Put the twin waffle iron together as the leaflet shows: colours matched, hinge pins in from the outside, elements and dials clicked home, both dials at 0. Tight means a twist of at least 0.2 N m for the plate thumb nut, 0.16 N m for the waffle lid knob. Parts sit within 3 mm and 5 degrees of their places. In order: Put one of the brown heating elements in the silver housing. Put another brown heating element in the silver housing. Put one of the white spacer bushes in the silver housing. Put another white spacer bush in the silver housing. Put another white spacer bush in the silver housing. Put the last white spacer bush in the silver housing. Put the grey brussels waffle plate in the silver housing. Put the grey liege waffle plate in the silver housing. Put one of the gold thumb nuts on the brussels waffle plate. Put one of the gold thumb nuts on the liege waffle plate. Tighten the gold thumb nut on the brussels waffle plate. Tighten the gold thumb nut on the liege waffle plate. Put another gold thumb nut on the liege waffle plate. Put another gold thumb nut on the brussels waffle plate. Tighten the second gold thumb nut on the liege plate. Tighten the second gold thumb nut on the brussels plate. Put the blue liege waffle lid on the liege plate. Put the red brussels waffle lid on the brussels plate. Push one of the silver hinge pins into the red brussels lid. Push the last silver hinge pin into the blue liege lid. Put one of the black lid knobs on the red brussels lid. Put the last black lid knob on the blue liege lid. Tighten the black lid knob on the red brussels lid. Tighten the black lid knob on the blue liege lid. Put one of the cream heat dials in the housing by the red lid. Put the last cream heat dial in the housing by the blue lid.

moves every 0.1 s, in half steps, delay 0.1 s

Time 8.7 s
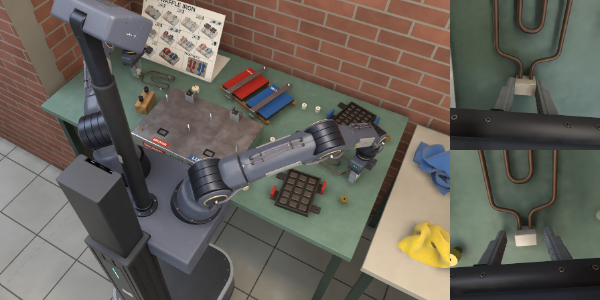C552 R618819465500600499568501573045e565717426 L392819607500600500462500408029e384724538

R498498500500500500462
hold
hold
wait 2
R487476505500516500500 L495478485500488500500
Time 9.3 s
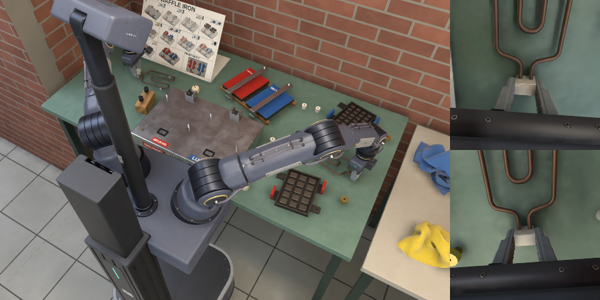C552 R618819465500600500568501573029e565717426 L392819607500600500462500408029e384724538

R470456516500536500500 L491458467500474500500
R447444528500560498500 L486440442502452500500
R429446536500578500500 L487436419500432498500
R422450541502588500500 L494434415500420498500
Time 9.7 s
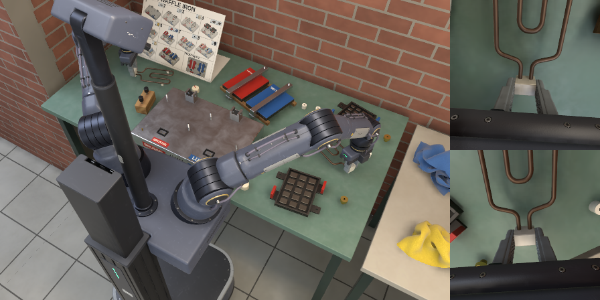C552 R608809471501600499592500539029e559705429 L390808596500600501495501400029e381706530

R424456541502590500500 L506440422498416498500
R423458543500590502500 L523442431498416500500
R421458543500592502500 L535440442498414500500
R424460539500590502500 L548442455498416498500
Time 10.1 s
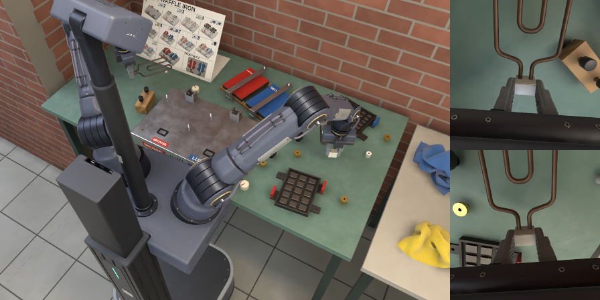C552 R591800480500600499596499473029e548692435 L394795581500600501556501417029e385688519

R426460539502586500500e455462521 L563444464498416498500
R438466534502570500500 L575444475498416498500
R456474523500552500500 L581446485500420500500
R477486511500528500500 L571458493500438500500
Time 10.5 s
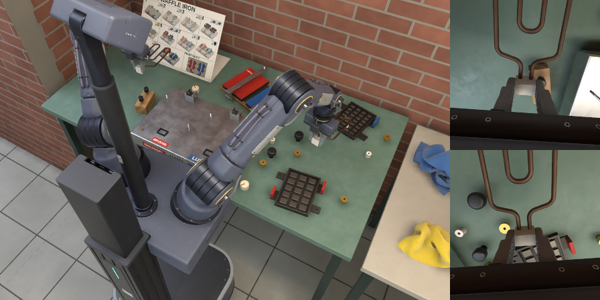C552 R578793487500600500569500428029e539685439 L409784576500600500594500465029e394680513

R491494502500510500500 L556470498500456498500
L527486498500478498500
L509494498
hold
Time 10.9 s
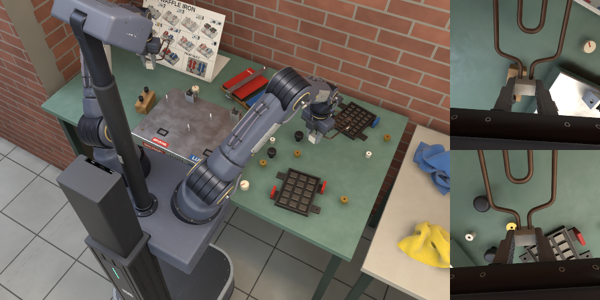C552 R577792488500600499566499425029e538685440 L417780576500600500599500485029e398679512

L498498500
B500499501
B498494507
B495485518
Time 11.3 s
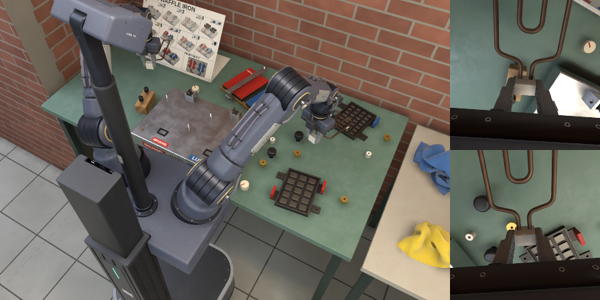C552 R577792488500600499566499425029e539685440 L416780575500600500599500485029e398679511

B492473532
B490463543
B488453554
B486445564
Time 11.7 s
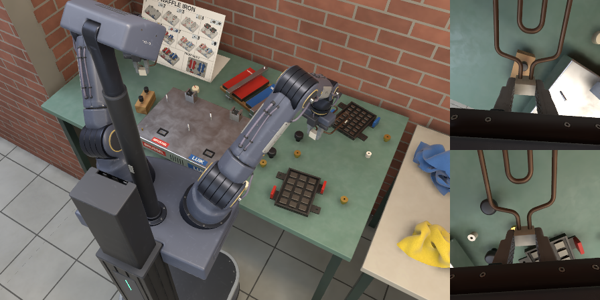C552 R579792494500600499575499434029e547685441 L409780561501600500600499497029e399679495

B485440571
B485438573
B484436575
B484437573
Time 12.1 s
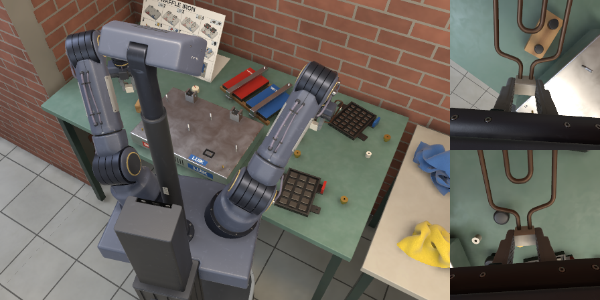C552 R580792506500600499588499452029e560685448 L400780534500600500598500519029e404679467

B485440570
B487447563
B488454554
B490463544
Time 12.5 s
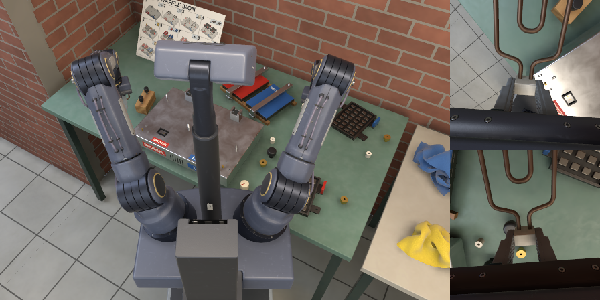C552 R580793516500600499595500470029e571685455 L397780509500600500593500538029e414679444

B492473533
B495483521
hold
hold
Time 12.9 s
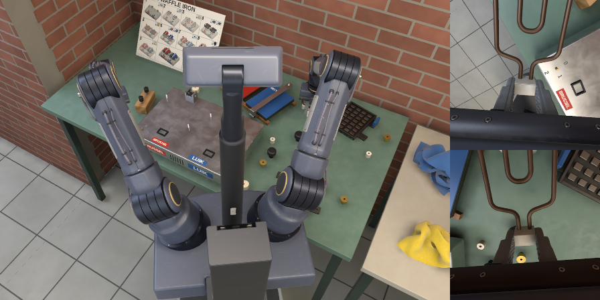C552 R579792520500600500597500476029e574685458 L397780500500600500590500544029e418679437

hold
hold
hold
hold
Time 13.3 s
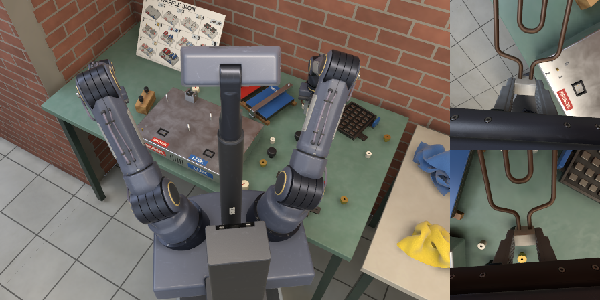C552 R578792520500600500597499476029e574685458 L397780500500600500590500544029e418679437

hold
R472494486500502500500 L530502502500522500500
R442490473500504500500 L564508506500546500500
R414486463502506500500 L596512508500568502500
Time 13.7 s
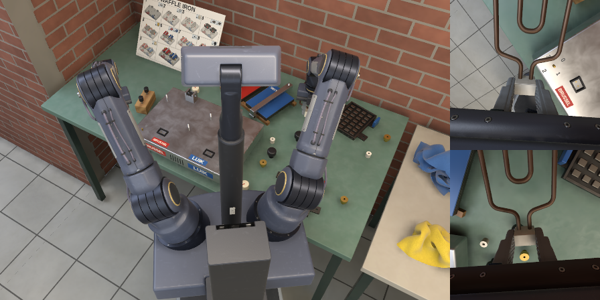C552 R572792517500600499597499475029e572683457 L403781501500600500596500529029e419679437

R395484455502510500500 L616516512500582500500
R388482451500510500500 L622520514500584500500
R382482450500510500500 L618526513502582500500
R384484451500508500500 L588532509502562500500
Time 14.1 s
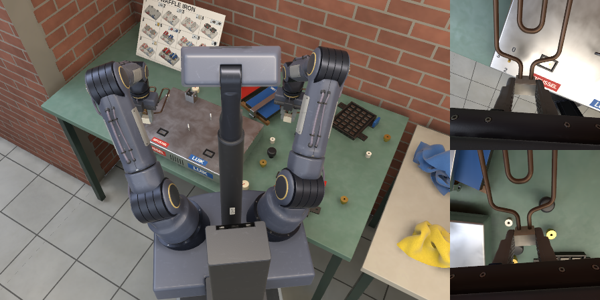C552 R549788507501600500595499468029e562676451 L428786504500600500595500468029e425680441

R382482448500508502500 L558534504500542498500
R382482448500510502500 L528522502500520498500
R386482451500510500500
R384482449500510500500
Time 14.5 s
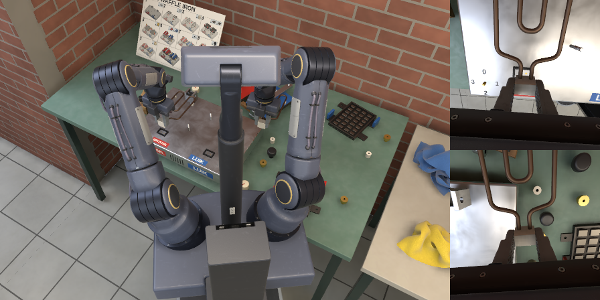C552 R524785497501600500592499461029e550672447 L436791505500600500587500450029e426682445

R384484449500510502500
R382486448500508502500 L500498498500500500500
R384490451500508500500
R386504451502510500500
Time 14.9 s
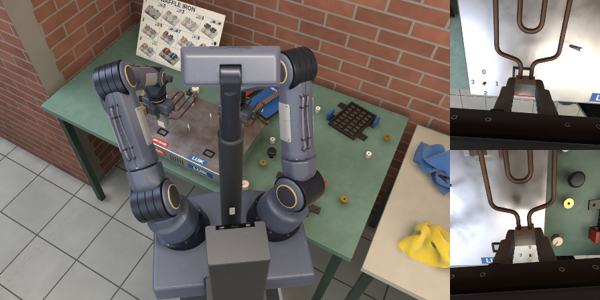C552 R499782486501600500589499455029e537671443 L436791505500600500587500450029e426682445

R395520455502508502500
R427536468500506502500
R461542481
R487530493
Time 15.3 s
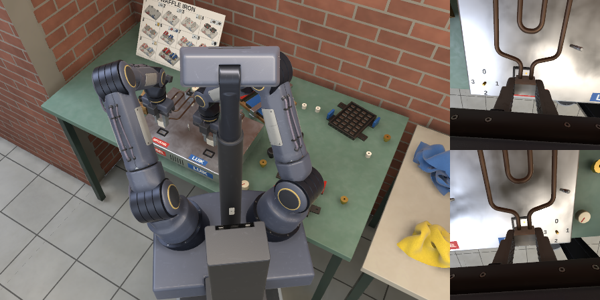C552 R482789479500600500587500450029e524674444 L436791505500600500587500450029e426682445

R498510498
R502498498502500500500
hold
hold
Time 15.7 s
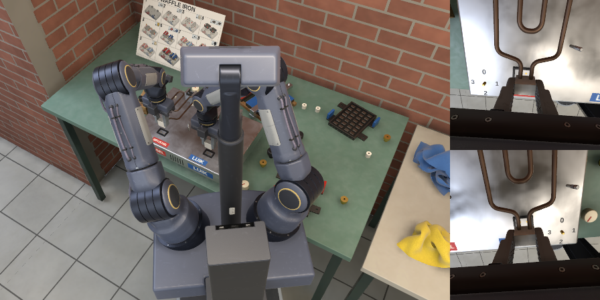C552 R482791479500600500587500450029e523675444 L436791505500600500587500450029e426682445

hold
hold
hold
R504498499
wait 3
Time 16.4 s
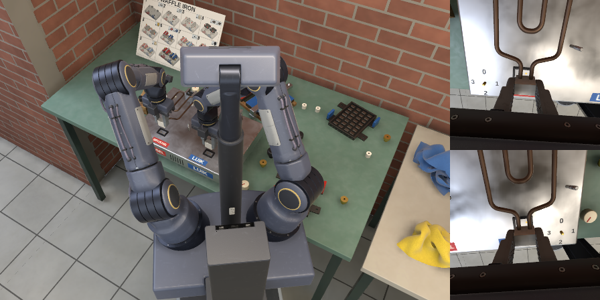C552 R482791479500600500587500450029e523675444 L436791505500600500587500450029e426682445

R498520498498500502500 L495518495500500502500
R495542497496498501500 L491536494498500502500
R494550499 L493544496498500502500
R496538499 L497536497
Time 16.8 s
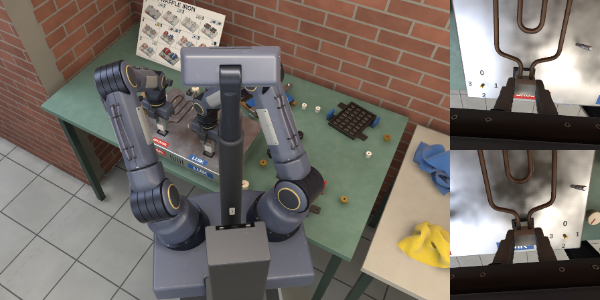C552 R481798479500600498587499451029e520679448 L434797505499600498587500450029e426685449

R500522498 L501520496
hold
hold
hold
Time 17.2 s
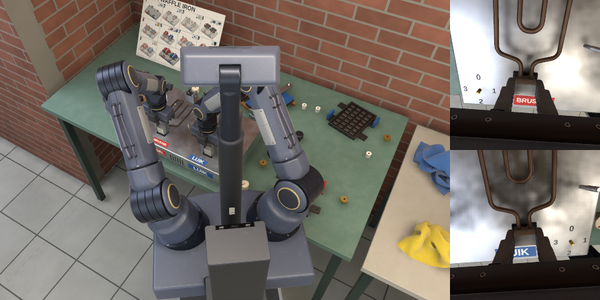C552 R481801479500600498587500451029e518680449 L434800505499600499587500450029e426686450

R502506498 L500506498
R502516498498500502500 L500514498
R503522497 L500518498
R503528497 L500524498
hold
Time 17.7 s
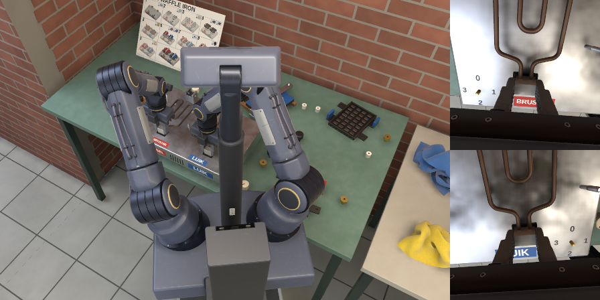C552 R481801479499600499587500451029e518681450 L434801505499600499587500450029e426687451

R503528497 L501524496
hold
hold
R503512497 L501508496
R503498497 L501496496
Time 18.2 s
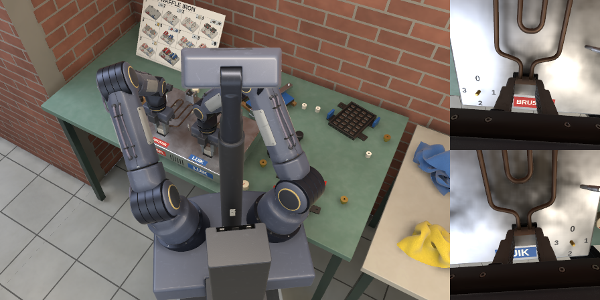C552 R481801479499600498587500451029e518681450 L434801505499600499587500450029e426687451

R503494497 L501492496
hold
hold
R502494498498500500513 L501492496498500502513
hold
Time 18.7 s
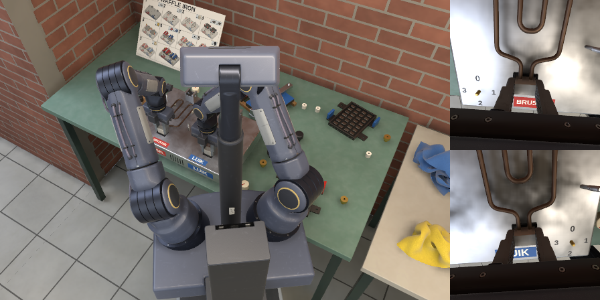C552 R481801479499600498587500451029e518680449 L434801505499600499587500451029e426687450

hold
hold
hold
hold
